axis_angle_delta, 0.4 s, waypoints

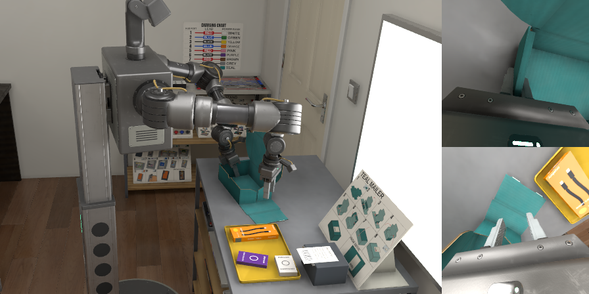R 505 -176 899, 0 0 -100, -71 -71 0, 46. L 499 136 818, 37 2 -93, 4 -100 0, 9. Base. Camera -245 -1581 1821, 33 84 -43, 94 -34 5

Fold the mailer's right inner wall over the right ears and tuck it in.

right position: 1.0 -5.0 -2.9; rotation: 0.00 0.01 1.00 31.7; gripper: 4.0
left position: 0.5 0.1 -2.0; rotation: -0.06 -1.00 -0.01 3.4; gripper: 0.8
base: 0.0 0.0 0.0
